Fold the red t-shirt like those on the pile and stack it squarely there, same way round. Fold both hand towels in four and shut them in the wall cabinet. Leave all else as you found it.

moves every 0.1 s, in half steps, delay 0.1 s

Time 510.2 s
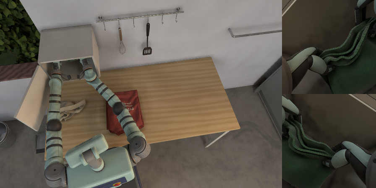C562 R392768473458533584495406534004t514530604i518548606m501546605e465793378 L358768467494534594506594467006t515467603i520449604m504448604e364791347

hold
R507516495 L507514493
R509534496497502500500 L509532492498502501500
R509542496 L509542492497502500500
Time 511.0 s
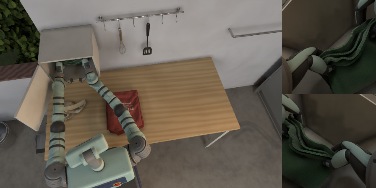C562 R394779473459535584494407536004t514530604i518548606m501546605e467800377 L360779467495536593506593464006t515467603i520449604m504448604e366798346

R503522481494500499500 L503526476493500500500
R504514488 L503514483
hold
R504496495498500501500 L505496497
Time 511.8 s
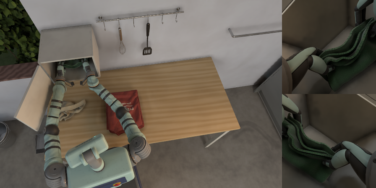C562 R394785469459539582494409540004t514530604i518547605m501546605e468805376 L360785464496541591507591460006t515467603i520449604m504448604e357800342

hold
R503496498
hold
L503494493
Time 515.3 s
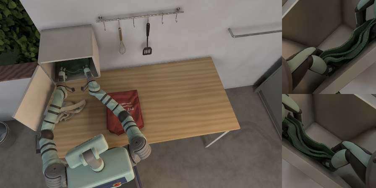C562 R396795462460549577492414550004t514528605i518546606m501545605e472815373 L362794455496551586508586449006t515468603i520450604m504449604e348805335

R503492500t503533484i498479489m503490495 L502494499t503470484i496519492m500510497
R503492500t500516494i499493496m502498498 L502490499t501478490i497514495m500507498
R502492499t499505499i500500499m502502500 L502490499t499494498i497505499m499502500
R502490499t499496500i500508499m501509500 L502492499t498508500i496495500m499495500
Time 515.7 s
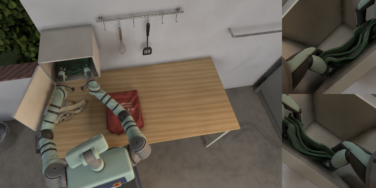C562 R396794462460549577492414550007t514528605i518549606m502547605e472814373 L362794456496551586508586449007t515469604i520450605m504449605e348804335

R502490499t498500500i500502499m502504500 L502492499t498505500i498498500m499499500
R503490498t498495499i500506499m502508499 L502490499t498510500i498493500m500494500
R503492498t498498499i500503499m502504499 L502490499t499506500i498496500m500497500
R502492499t499492499i499509499m501508499 L502492499t499511500i498490500m500493500
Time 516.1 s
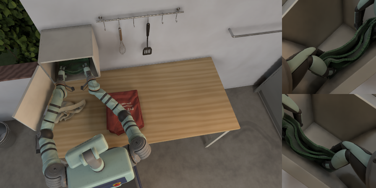C562 R396793462460549577492414551016t513525605i518554605m504554605e472814373 L361793456496551586508586449020t513477604i518444605m503444605e348803336

R502490499t500496500i500503500m500502500 L502492499t500503500i500497500m500498500
Rt500493501i500506501m499506501 L502490499t500506500i501494500m500494500
R503492498t501496501i500503501m499503501 L500490497t501501500i501498500m500497500
R502492499t500493500i500507500m500508500 L500492497t501505500i501495500m500493500
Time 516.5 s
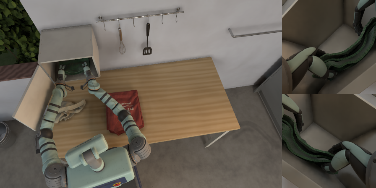C562 R396792462460549577492414551030t512518605i518561605m504561605e472813374 L361791456496551586508586449034t512484604i517437605m503438605e348802336

R502492499m500506500 L503492498
R503492498 Lt500503500
R503494498i500502500
L500496497
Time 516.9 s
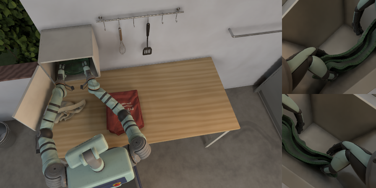C562 R396791463460549577492414551041t512513604i518566605m504566605e472813374 L361791457496551586508586449042t513488604i518434605m503433605e348802336

hold
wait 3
R504496495
hold
hold
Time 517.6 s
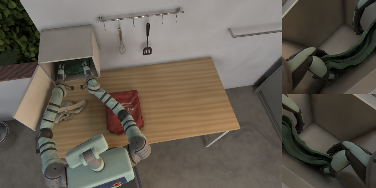C562 R396791462460549577492414551041t512513604i518566605m504566605e472813374 L361791457496551586508586449042t513488604i518434605m503433605e348802336

hold
B496500500
B485502500
B470504500
L505486482 B457505500
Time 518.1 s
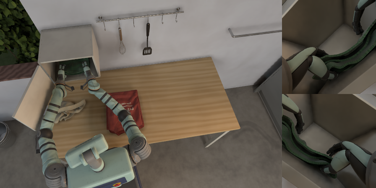C562 R396792461460550577491414551041t512513604i518566605m504566605e472813371 L362792456496552585508585449042t513488604i518434605m503433605e348802333

Rt501499500 B449506500
L504488485502500499500 B446507500
B449506500
B459505500
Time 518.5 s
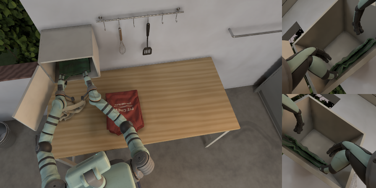C562 R401790434459549577492414550041t513512604i518566605m504566605e478813345 L367790428497551586508586450041t513488604i518434605m503433605e354802307

B472503500
B487501500
hold
hold
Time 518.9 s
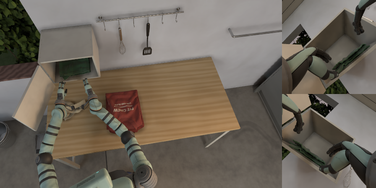C562 R403790425460549577492414550042t513512604i518566605m504566605e479812337 L369790419497551586508586450041t513488604i518434605m503433605e356802300

hold
hold
hold
hold
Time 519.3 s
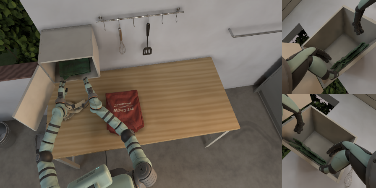C562 R403791427460549577492414551042t513512604i518566605m504566605e479813338 L368791421497551586508586449041t513488604i518434605m503433605e355802300

hold
hold
hold
R502488499491502494500t500498500i500502500m500502500 L499516474t500502500i500498500m500499500
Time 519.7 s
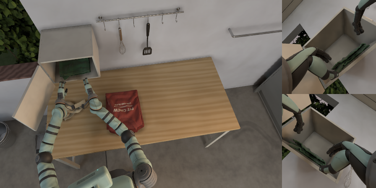C562 R403791426460549577492414551042t513512604i518566605m504566605e479813337 L369791420497551586508586449041t513488604i518434605m503433605e355802300

R499476498479504488500t500497500i500503500m500503500 L496534449501500502500t500503500i500497500m500498500
R496472498475504486500 L495538440502500503500t500503500i500497500m500497500
R497474500477504484500t500498500i500502500m500502500 L493540441
R498476501477504484500t500497500i500502500m500502500 L494544443500500503500t500503500i500497500m500497500
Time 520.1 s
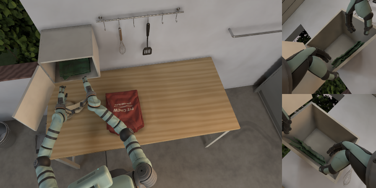C562 R403788427466563570486423563046t513510604i518569605m504569605e475805340 L367798411496551586507586450046t513490604i518431605m503431605e349812290

R498478501475504486500i500502500m500502500 L497544446
R498476501475504486500t500497500i500503500m500503500 L497542446500500503500t500503500i500497500m500497500e491548452
R500476503475504486500 L496542445e495548450
R498476501475504486500t500497500i500503500m500503500 L496542445502500503500t500503500i500497500m500497500
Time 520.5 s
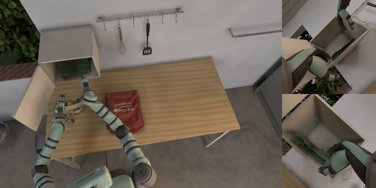C562 R402785427475577559481436574051t513507604i518571605m504571605e471796341 L366807400495551586506586449051t513492604i518429605m503429605e346819282

R497476500478504486500t500498500 L496542445
R497478500478504486500t500497500i500503500m500503500 L496542445500500503500t500503500i500497500m500497500
R500478500478504486500 L495538450500500503500
R507482495487502492500t500498500 L498524470t500502500
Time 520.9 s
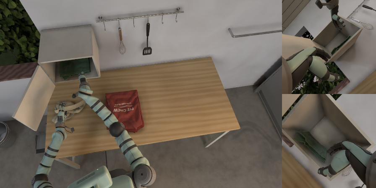C562 R401781428486588545477453585056t513505604i518574605m503574605e464777339 L364817388494550586504586450057t513495604i518426605m503426605e344828270

R511490492496502498500 L501506487
hold
hold
hold
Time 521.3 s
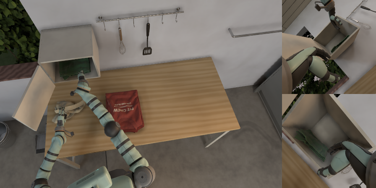C562 R401779428489591539476459588059t513503604i518575605m503575605e460765335 L364821384493550586504587450059t513497604i518425605m503425605e344830265

hold
R501496492
Re493480490
R505498494
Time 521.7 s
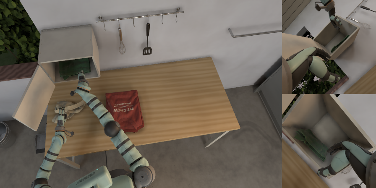C562 R401779428489591540476459588059t513503604i518575605m503575605e459762334 L364821384494550586504586450060t513497604i518425605m503425605e344830265

L504496499
hold
hold
L503494498
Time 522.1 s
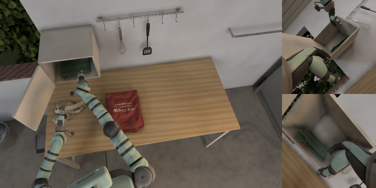C562 R401779428489591539476459588059t513503604i518575605m503575605e459762334 L364821385494550586504586450060t513497604i518425605m503425605e345830266

L508488497504504499500
L518478497509510499500
L531468496513516498500e502502503
L543458492518524497500e501500504
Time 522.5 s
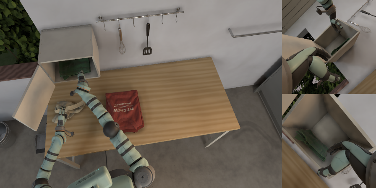C562 R401779428489591540476459588059t513503604i518575605m503575605e459762334 L366818384498546589502589454060t513497604i518425605m503425605e345831265

L557454487519532496500e502500503
L568456479516540499500e505502504
L578464472511546502500e505502504
L585476465503550505500e503504505
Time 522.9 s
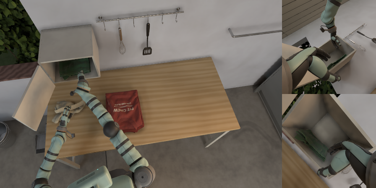C562 R401779428489591539476459588059t513503604i518575605m503575605e459762334 L380809381523535591493594465060t513497604i518425605m503425605e345830266

L584496459491552508500e505502504
R505498494 L577516456478550513500e508506504
L562540457462542519500e512510506
L540560463450526523500e509506506
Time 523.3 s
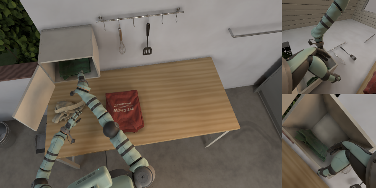C562 R401779428489591539476459588059t513503604i518575605m503575605e459762334 L399813371552550569470586460060t513497604i518425605m503424605e345831266

L514568468442510526500e505502507
L487572478439492528500e502498506
L460568484441474527500e502498506
L439558489446458523500e502498506
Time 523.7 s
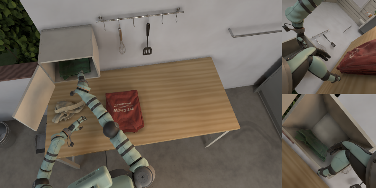C562 R401779428489591539476459588059t513503604i518575605m503575605e459761334 L396830365536584541459554426060t513497604i518425605m503424605e346831266

L425544494453446520500e502498506
L418528494465438520500e502496506
L415514493475436517500e502498506
L421502492485438513500e502498506
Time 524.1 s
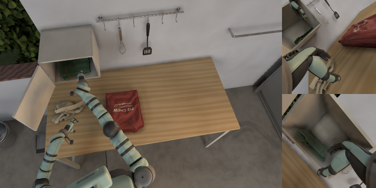C562 R401779428489591539476459588059t513503604i518575605m503575605e459761334 L377838363509596526493526404060t513497604i518425605m503424605e346831266

L431494492491444511500
L444488493497454509500
L460488491500466507500
L477492494501480504500e500498503
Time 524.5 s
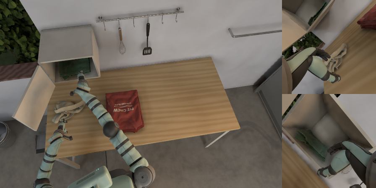C562 R401779428489591539476459588059t513503604i518575605m503575605e459761334 L363837362495597523525524406060t513497604i518425605m503424605e347832267

L493494497501492502500e497496502
hold
L503496498
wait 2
R501504484500498500500e516554523 L502500499
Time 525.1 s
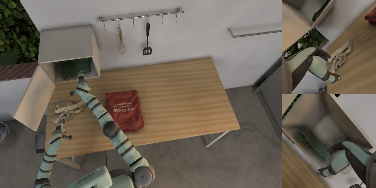C562 R401779428489591539476459588059t513503604i518575605m503575605e459761334 L361837361493597523529524407060t513497604i518425605m503424605e346831267

R505514469500496500500 L500502497501500502500
R511522460500496500500 L500504497
R513520459 L502506496501502502500
R509524450500496500500 L500508493
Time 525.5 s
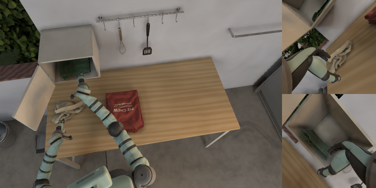C562 R401782423489591539475459588059t513503604i518575605m503575605e464779339 L361838361493597524528525407060t513497604i518425605m503424605e346831266

R509534435500494500500 L499510491503502500500
R509540425500492500500e526582499 L497510492503504500500
R509540425499492498500e537566501 L498512494503504500500
R510540427497494500500e537554501 L499512496503504500500
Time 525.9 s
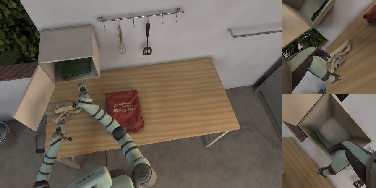C562 R402789410487591540471458586059t513503604i518575605m503575605e469798339 L360840360493597525526526407060t513497604i518425605m503424605e345832263

R509540428497494500500e537546501 L498512494503504500500
R506552435497492500500e542538505 L497514492503502500500
R504566446496492498500e550526509 L497512492504502502500
R501574453496492498500e548520510 L500512493
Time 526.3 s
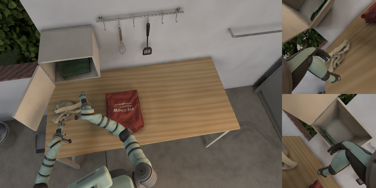C562 R403802393485591538466459585059t513503604i518575605m503575605e480810339 L359844359493596528524529407060t513497604i518425605m503424605e344834258

R501576456496492498500e536530499 L498514494503504500500
R504576456494494499500e524542486 L498514494503504500500
R502576454494494499500e521544481 L497512492503504500500
R501574456496492498500 L497512492
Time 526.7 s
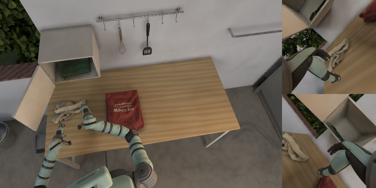C562 R403819384484592535461462584059t513503604i518575605m503575605e487819337 L358848358493595530521531407060t513497604i518425605m503424605e344834255

R501574456497492500500 L498512494503502500500
R502574454497494500500 L498512494504504502500
R502574454496494498500 L498512494
R501574456496492498500e520528479 L498512494503502500500
